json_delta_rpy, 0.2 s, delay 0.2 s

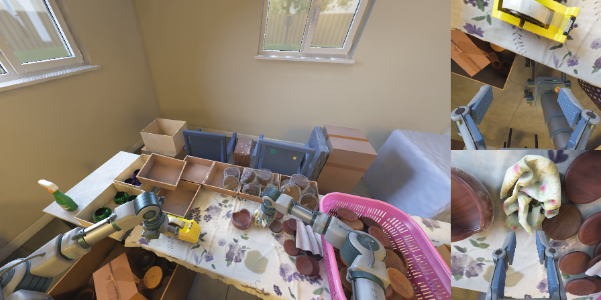R 564 -228 776, 0 0 -100, 1 -100 0, 32. L 449 225 922, 0 0 -100, 0 -100 0, 96. Base. Head -3 37. Camera 141 -4 1590, 79 -4 -61, -5 -100 0

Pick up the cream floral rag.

{"right": {"position": {"x": 0.1, "y": -0.8, "z": -7.1}}}
